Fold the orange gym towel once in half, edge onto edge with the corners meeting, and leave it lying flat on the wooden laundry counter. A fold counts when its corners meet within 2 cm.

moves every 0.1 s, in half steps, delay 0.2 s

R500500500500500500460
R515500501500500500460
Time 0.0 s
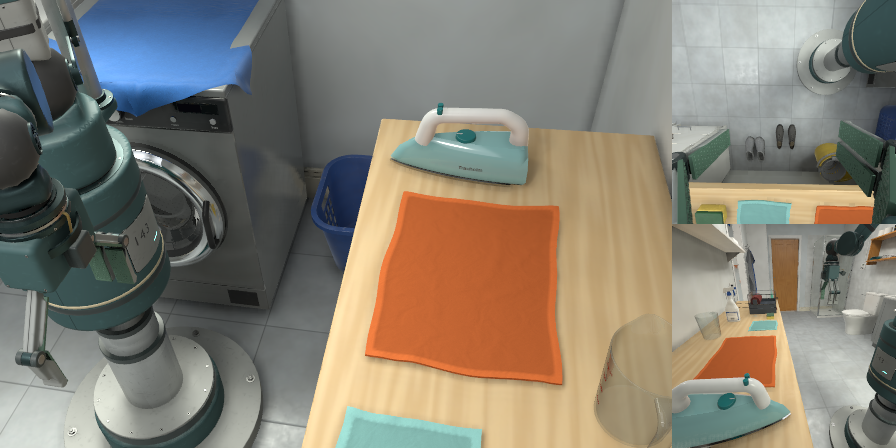C543 R406672386500600500520500598164e363492492

R538502500500500500460
R568506501
R593506501
R608506500501500497460
R609506499503502495460
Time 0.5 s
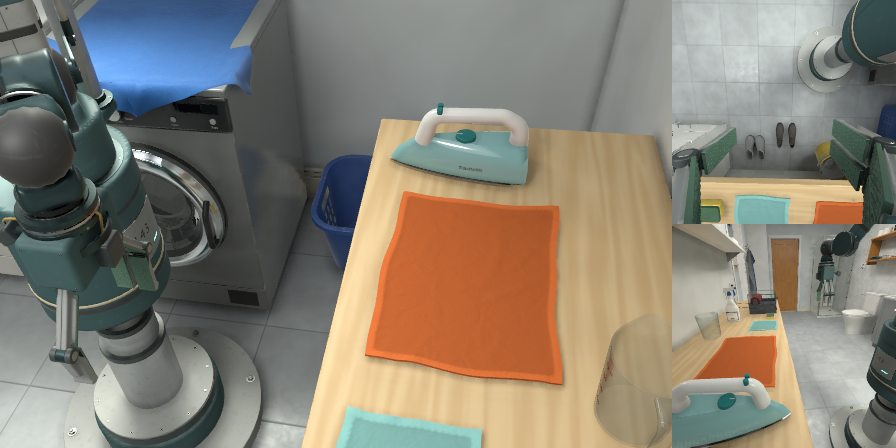C543 R417673386498600499520501598138e365493489

R609506499503502495460
R609506499503500495460
R610508501500500494460
R610508501500500494460
R610506501503500495460
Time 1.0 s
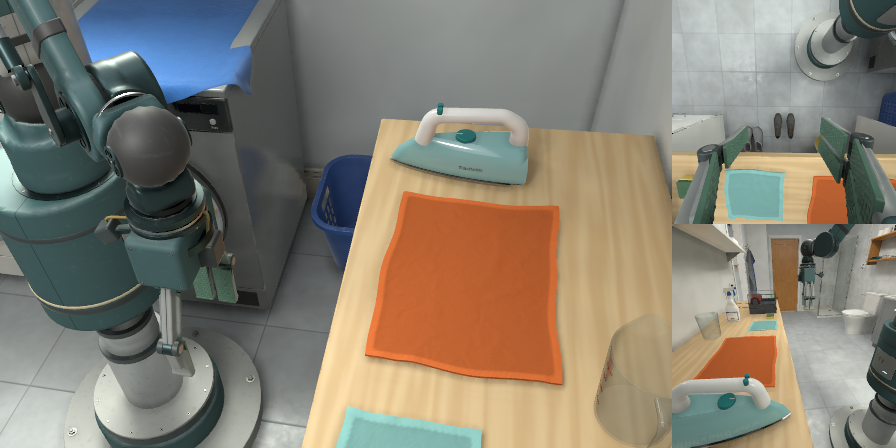C543 R447675386498600499521501598108e376494477

R611508499503500495460
R609508499503500495473
R609508499
R609510499
R610510501
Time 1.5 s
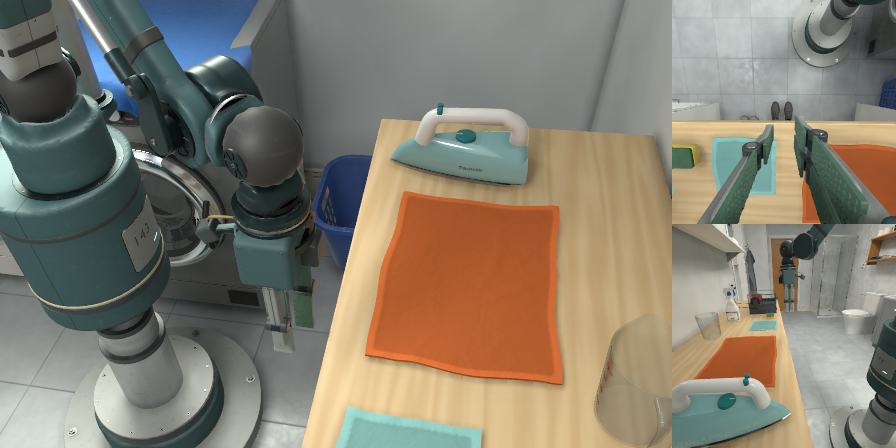C543 R476677387498600500521501598035e391498467

R609510499501502496500
R609512499
R609514499
R609514499
R608516500
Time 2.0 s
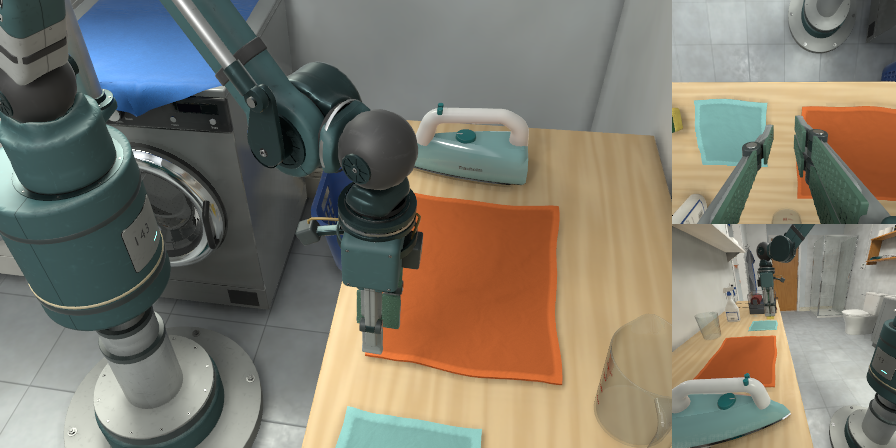C543 R506680387498600500522500598035e409505459

R608522500
R607526498
R607532498
R603538499499502496500
R601546500
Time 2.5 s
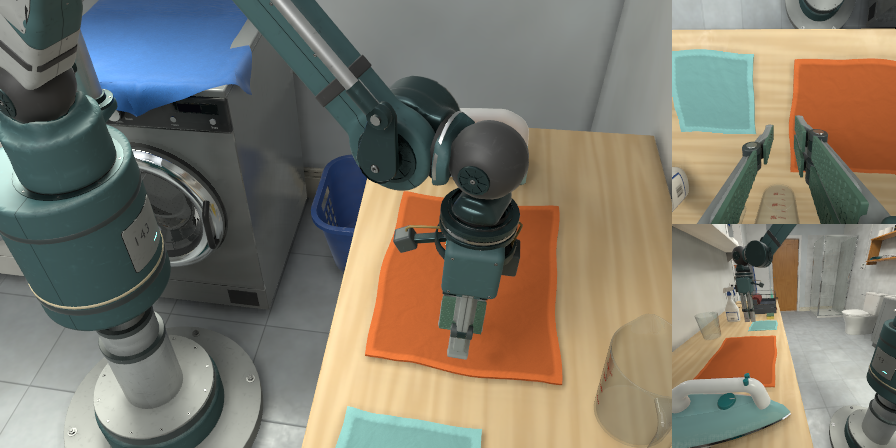C543 R536685387498600500522500598035e428515453

R595554500
R590560499501500496500
R578556499
R560544497
R538528500
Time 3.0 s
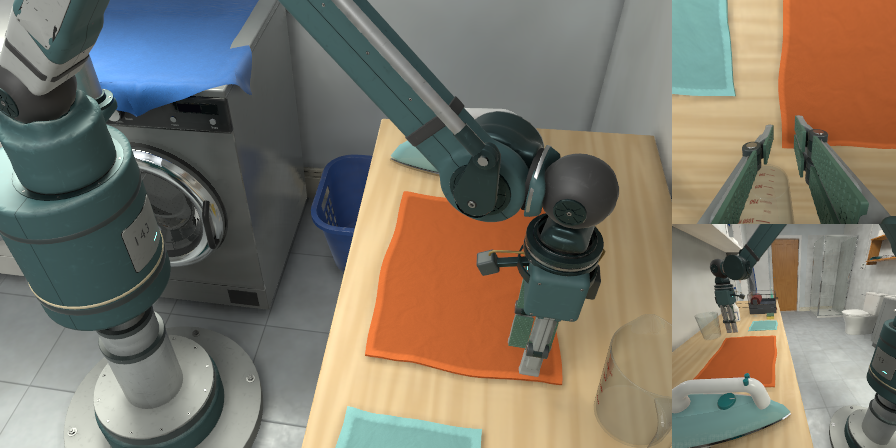C543 R562699388498600500523500597035e449531448

R521516499
R510508499
hold
hold
hold
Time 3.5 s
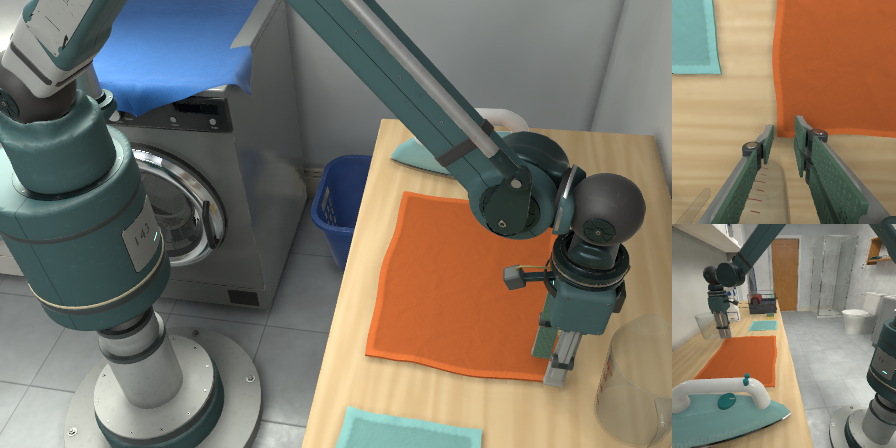C543 R570705388499600500523500597035e457538446

hold
hold
R497504499
R496508499
R496510499
R497512499
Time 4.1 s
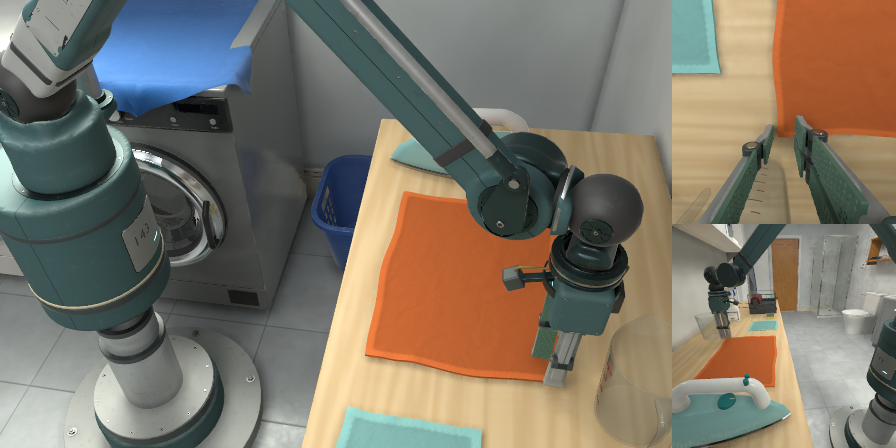C543 R569705388500600500523500597035e457538446

R500512500
R500510500
R500510500
R500512500
R500512500
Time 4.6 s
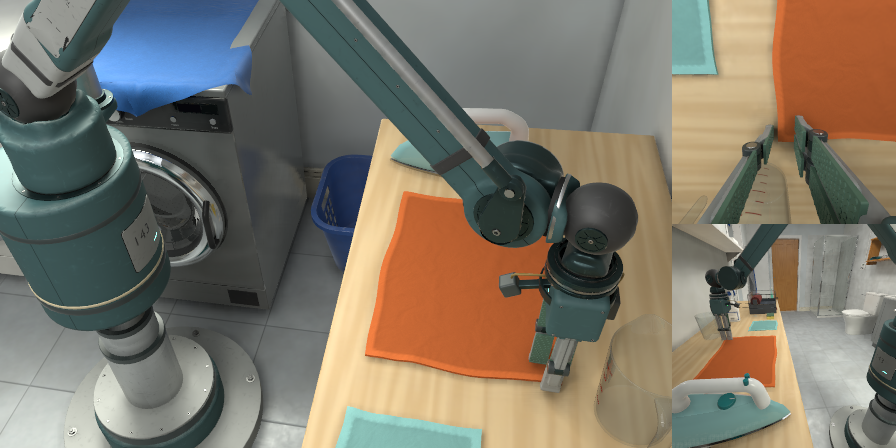C543 R569708388500600500523500597035e458539445

R500500500
hold
hold
hold
hold
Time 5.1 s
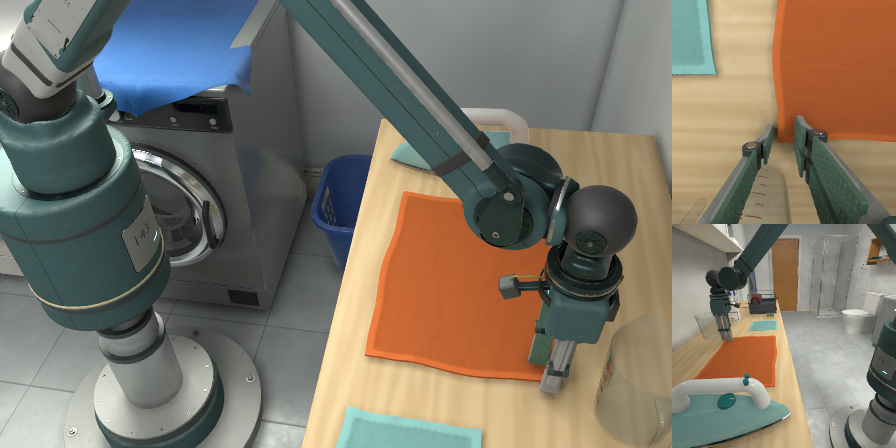C543 R569709388500600500523500597035e458540445

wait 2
R502506506500502500465
R504508511
R505508515
R504508513
R503506509
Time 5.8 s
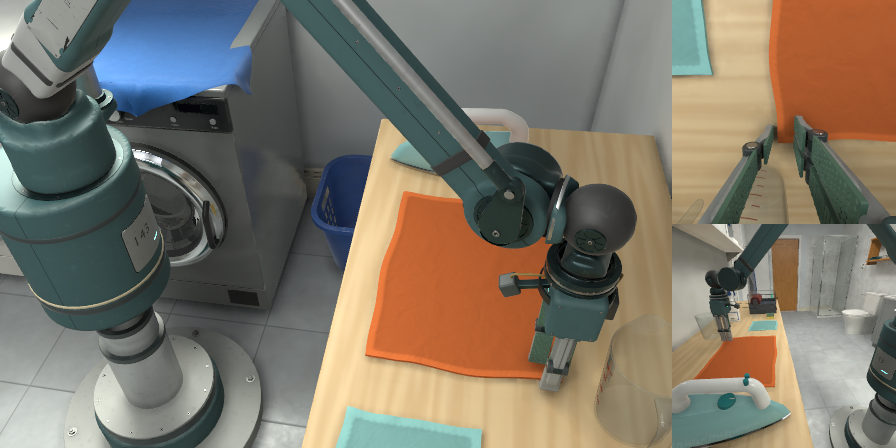C543 R569709389500600500524500597034e458540445

R501506504
R501504502
hold
hold
R501480504
R503454509
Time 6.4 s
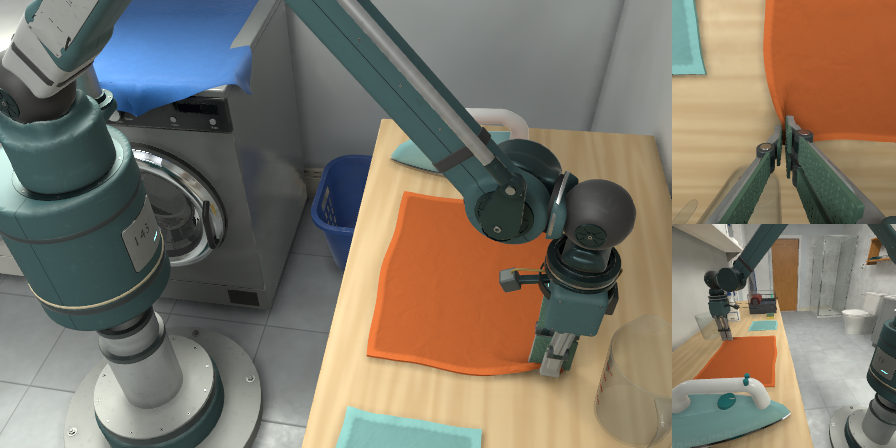C543 R570710391500600500524500597004e459540446

R503426522
R509412535
R513410553
R517420564
R519432576
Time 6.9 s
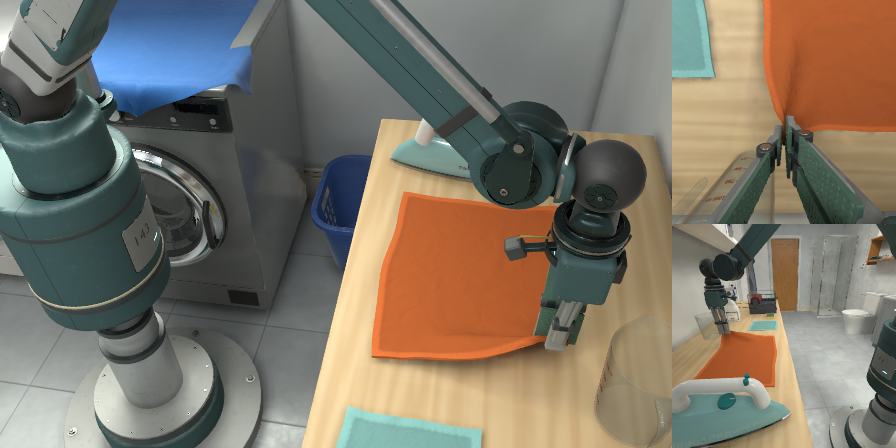C543 R571695395500600500524500597004e453532451

R520442586
R522452592
R523462596
R525476601
R526488603
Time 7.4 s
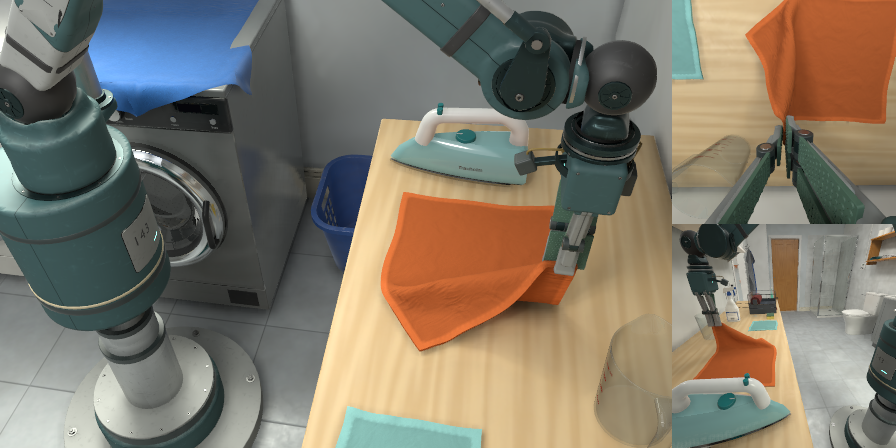C543 R576677417500600499524501597004e447523464

R527502601
R525516599
R523532596
R524544591
R522556585
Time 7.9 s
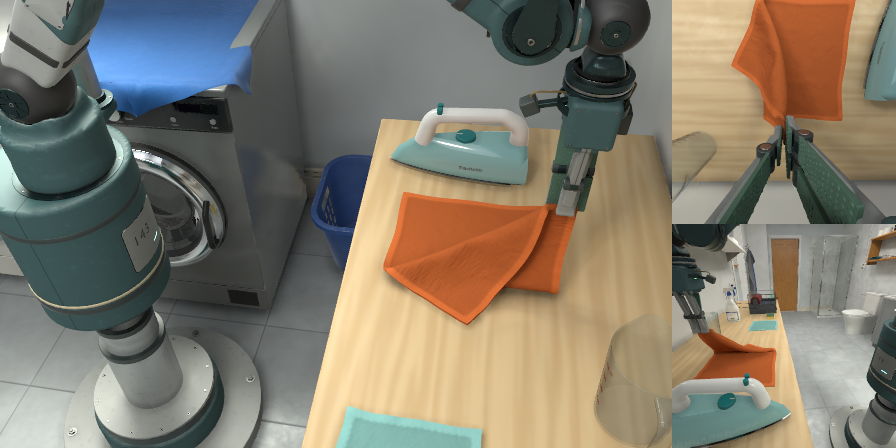C543 R583675444500600499524501597004e449522476

R520566580
R517576570
R514578563
R513572546
R509562535502498499500
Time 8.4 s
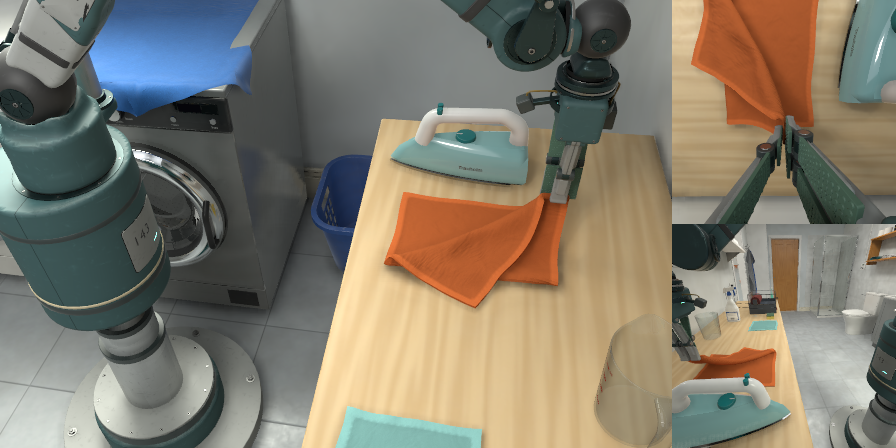C543 R588692467500600499524501597004e459529483

R504542520
R503526509
hold
hold
hold
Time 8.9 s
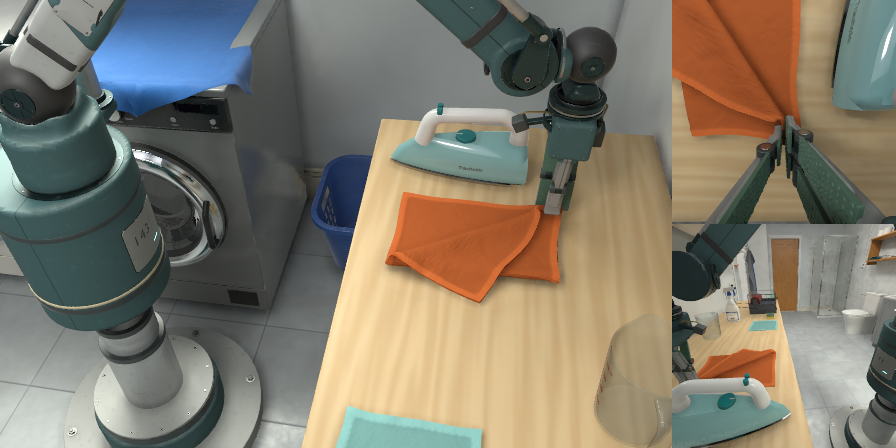C543 R591706476500600500523500597004e467536486

R500502500
hold
R500502500
hold
hold
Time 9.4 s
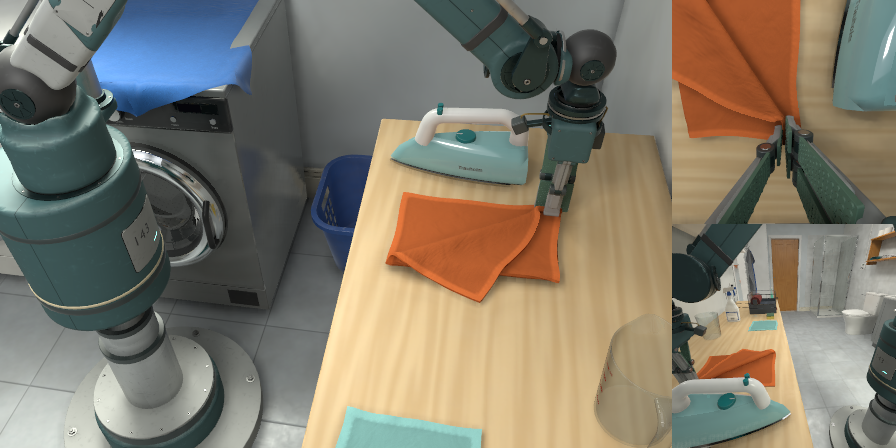C543 R591707476500600500523500597004e467537486

hold
R500500500500500500523
hold
hold
hold
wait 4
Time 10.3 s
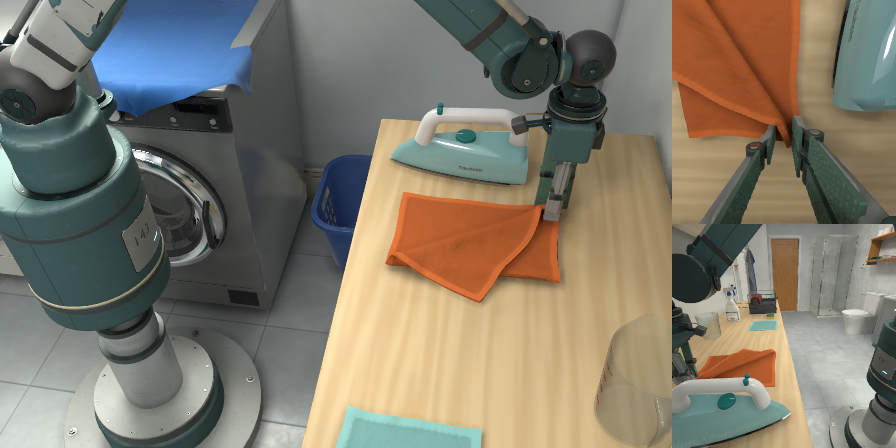C543 R591707476500600500523500597027e467537486

R502490506
R503470514
R496448508500496500500
R482432485500486500500
R465440457500480500500
R447462435500478500500
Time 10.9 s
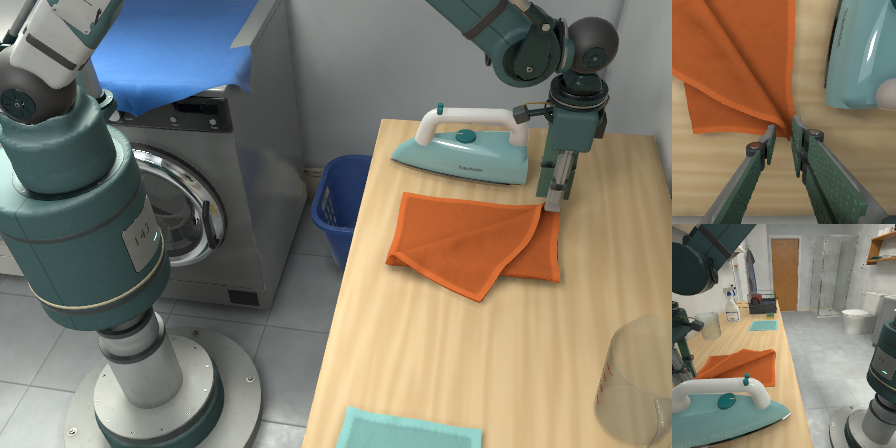C543 R591701477500600500522500598027e464534487

R436482422500478500500
R433492419500478500500
R433498419500480500500
R433502419499480503500
R431504420499478503500
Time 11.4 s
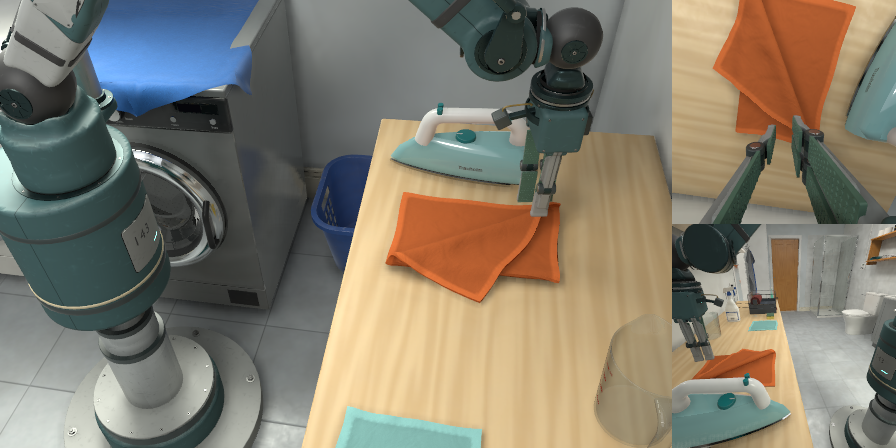C543 R577691460501600500502500600027e451523481

R433510419499478503500
R434518421497480503500
R437532424497480503500
R447540435497478503500
R462544456499478503500
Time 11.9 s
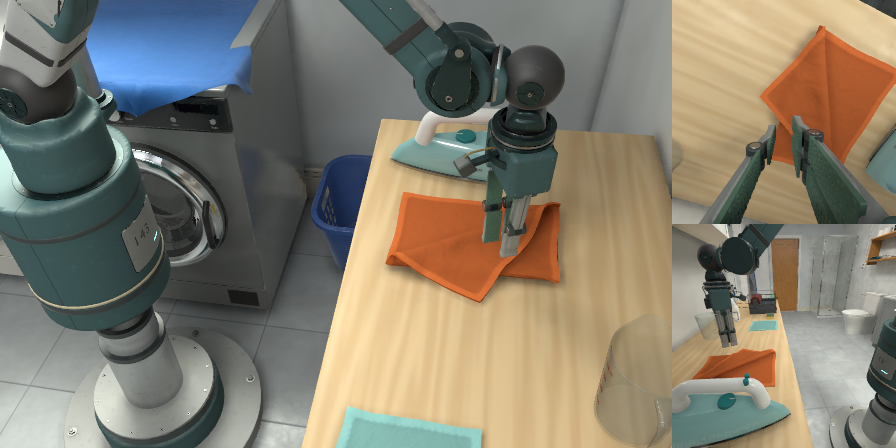C543 R558693439501600501482499598027e442519471

R479538475497484503500
R489524485497492503500
R494510494
hold
hold
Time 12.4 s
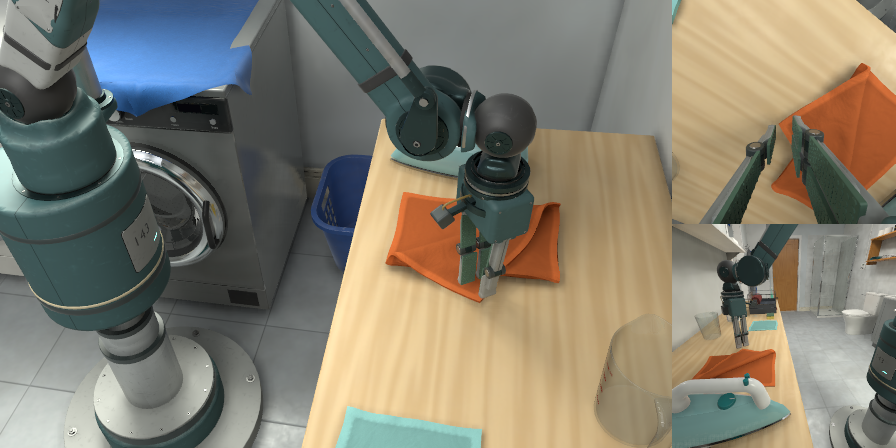C543 R549703428501600501466500594027e444521465

hold
hold
hold
hold
R503498501
hold
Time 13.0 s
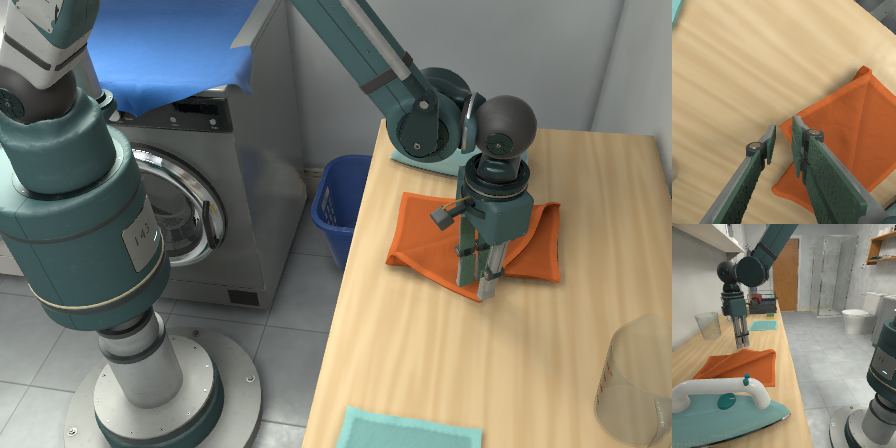C543 R549703427500600500466500594027e444521465

R500500500
hold
hold
R499518496
R500534494
R501534496
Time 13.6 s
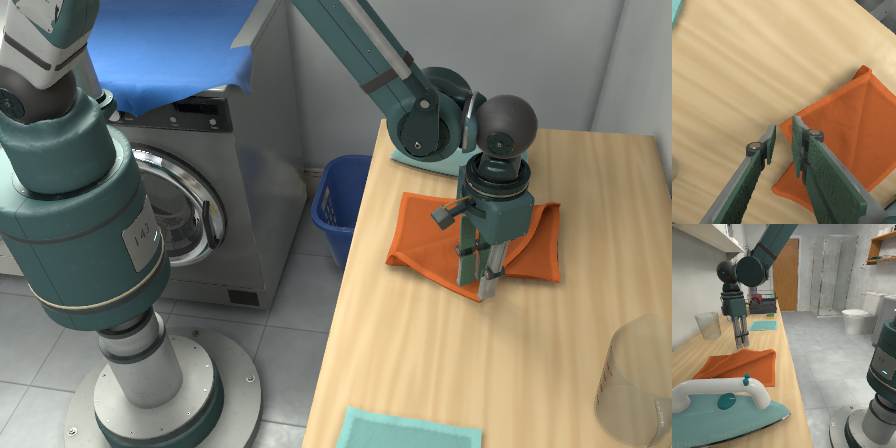C543 R549703427500600500466500594027e444521465

R499522498
R500512500
hold
hold
R500504500
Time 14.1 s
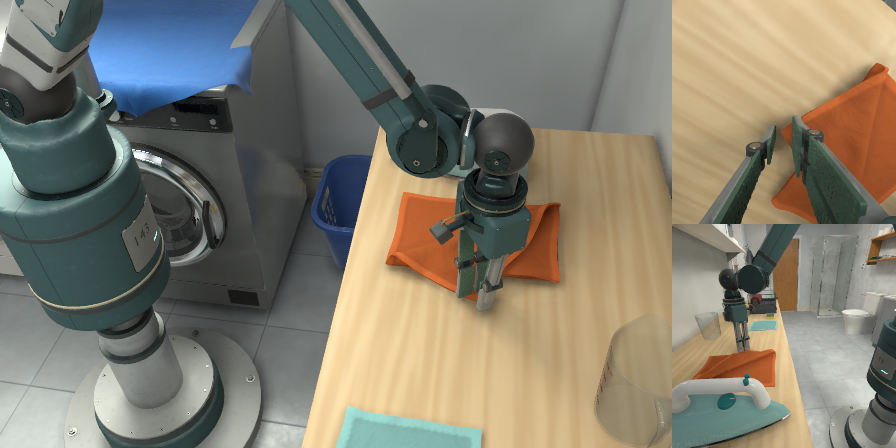C543 R549709427500600500466500594027e448524463

R500504500500500500473
R499506504
R499508509
R497508509
R498506507
R498504507
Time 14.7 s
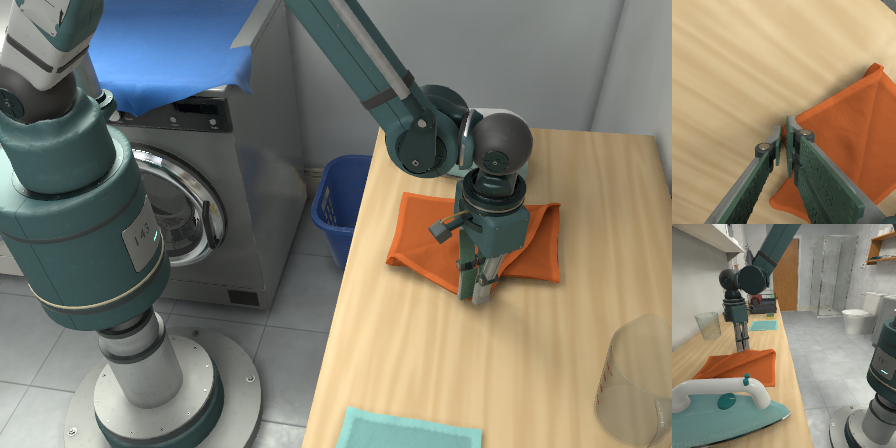C543 R548710428500600501466499594002e448524464

R497504505
R499504503
hold
hold
R498482507
R494458519
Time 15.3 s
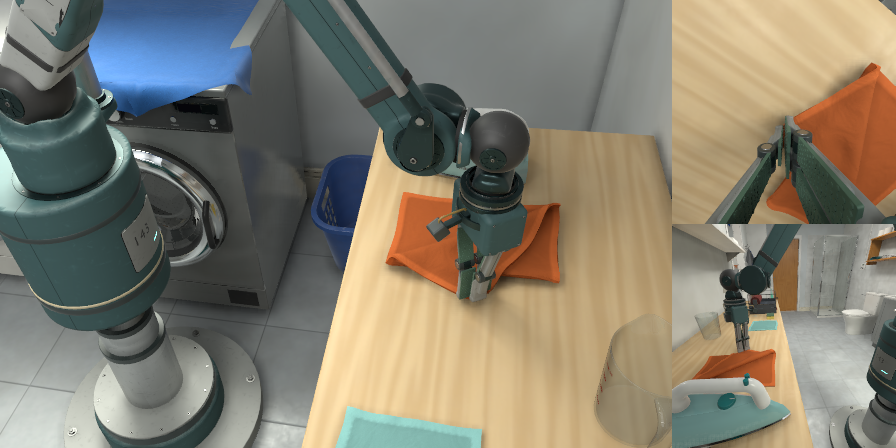C543 R548710429500600500466500594002e448524464

R485442543
R477440564
R471446579
R468458587
R468472593
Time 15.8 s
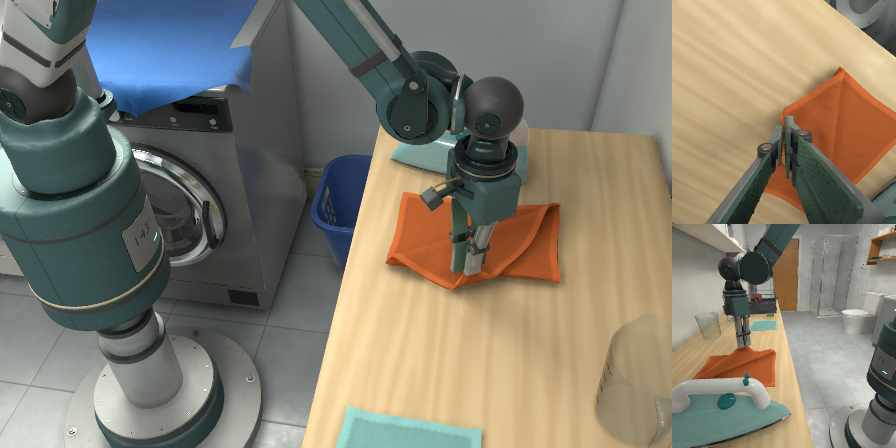C543 R545699438500600500466500594002e439516471

R464480596
R464490596
R464498596
R466508595
R466518594
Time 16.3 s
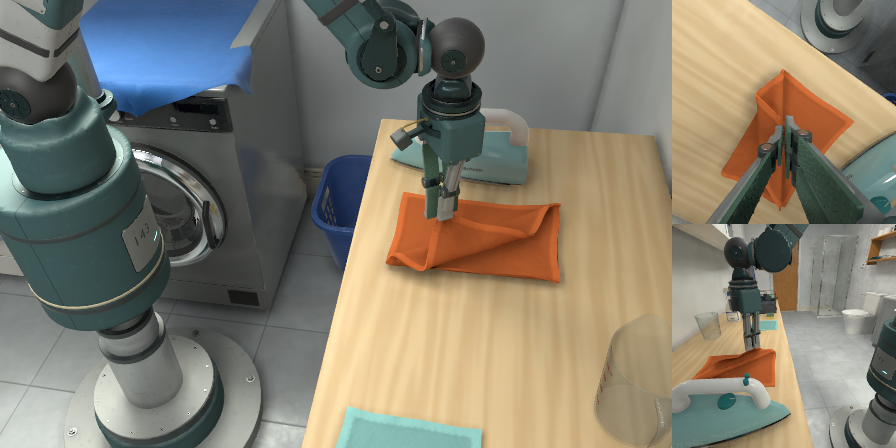C543 R536691462501600499466501594002e427508483

R467532591
R470542586
R476548567
R482548548
R490540527
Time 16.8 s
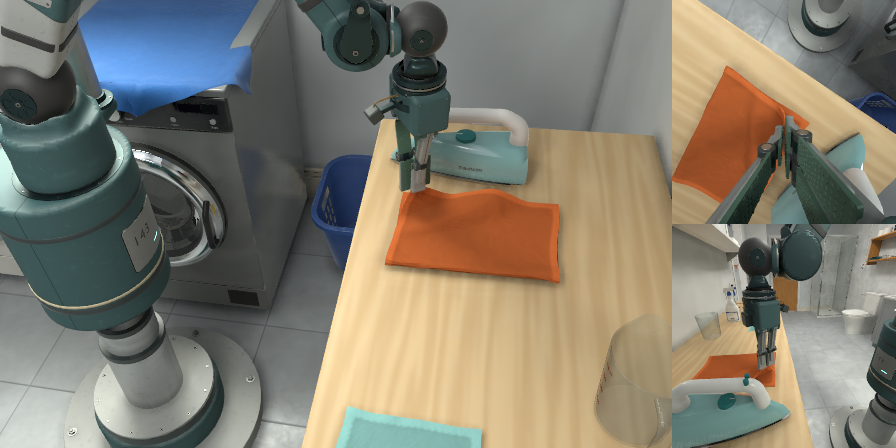C543 R527698487501600499466502594002e426507492

R496526512
R499512504
hold
R500500500
hold
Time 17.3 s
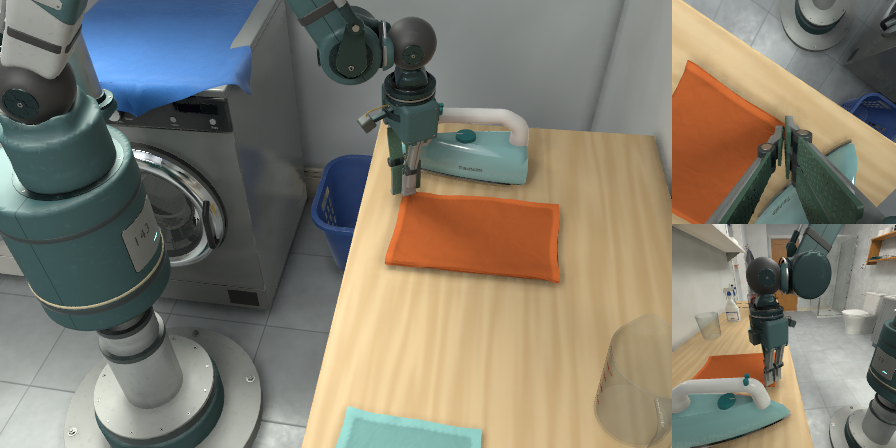C543 R524707494500600500466500594002e433511495

R500500500500500500538
hold
hold
hold
hold
hold
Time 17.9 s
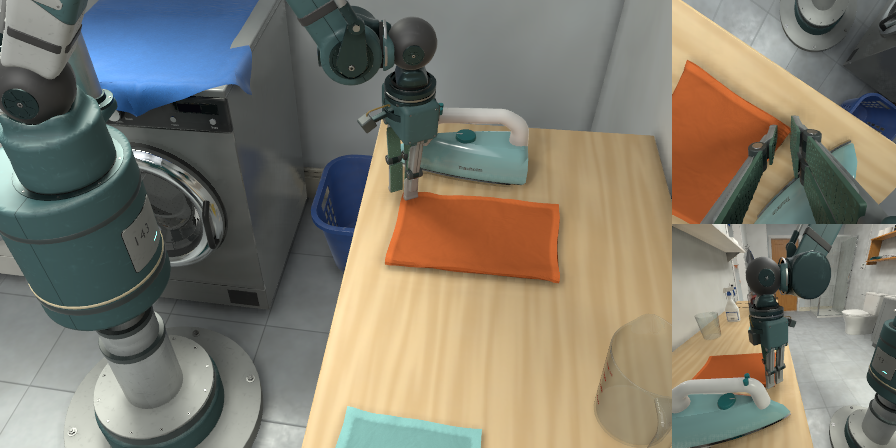C543 R524707494500600500466500594033e433511495

R498498501
R496480508
R495458516
R494438515
R498426507
R499418503
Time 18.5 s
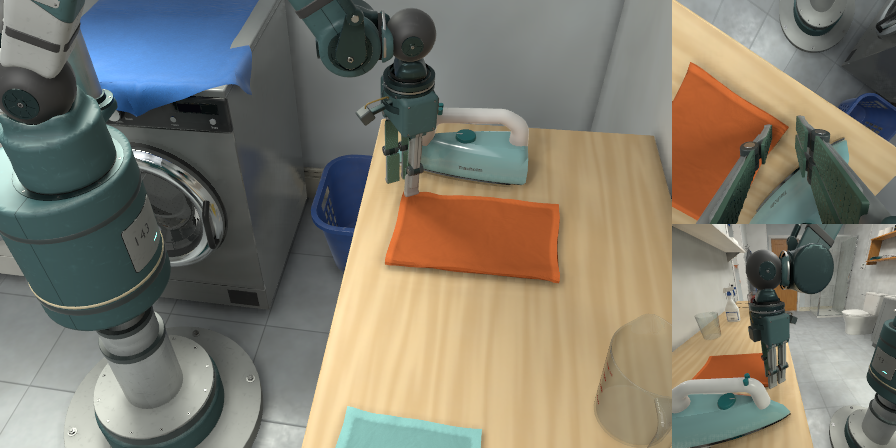C543 R523702496500600500466500594040e429508496

R500420500
R500430500499500498500
R500444500
R500464500
R502480499
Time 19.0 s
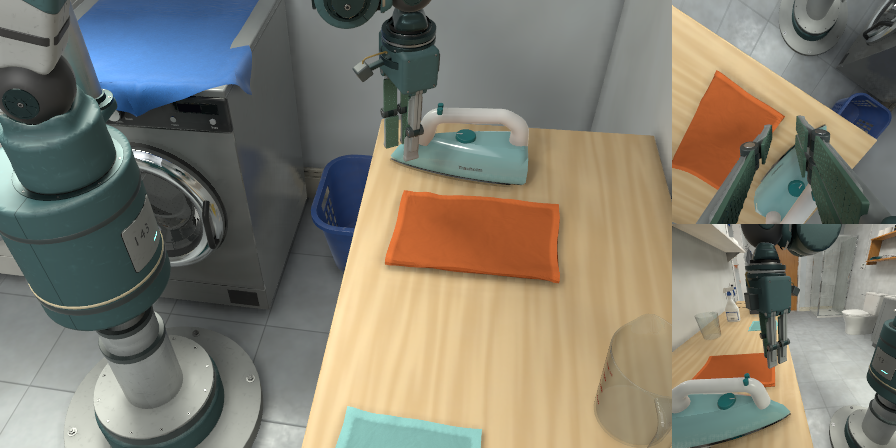C543 R523681497500600500466500594040e410500496

hold
hold
hold
hold
hold
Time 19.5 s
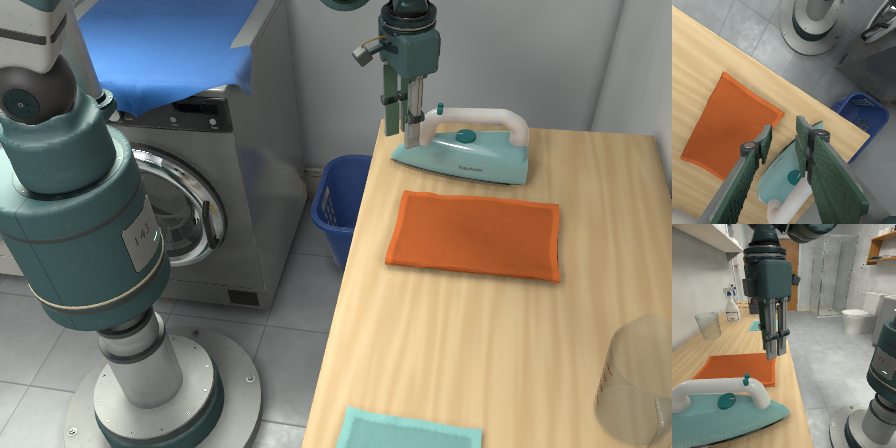C543 R523675497500600500466500594040e405499496

hold
hold
hold
hold
hold
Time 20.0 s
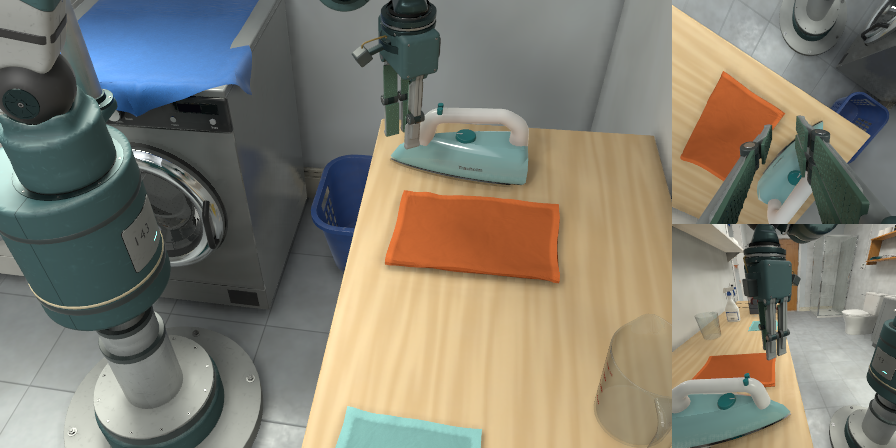C543 R523675497500600500466500594040e405499496

hold
hold
hold
hold
hold
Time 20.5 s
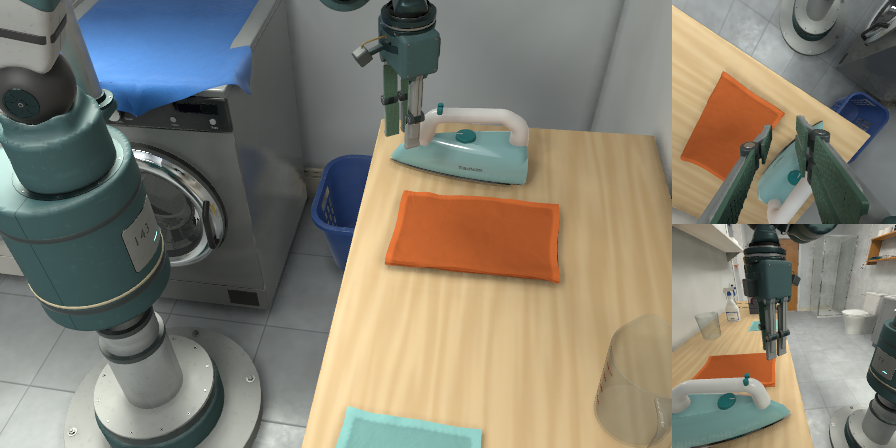C543 R523675497500600500466500594040e405499496

done
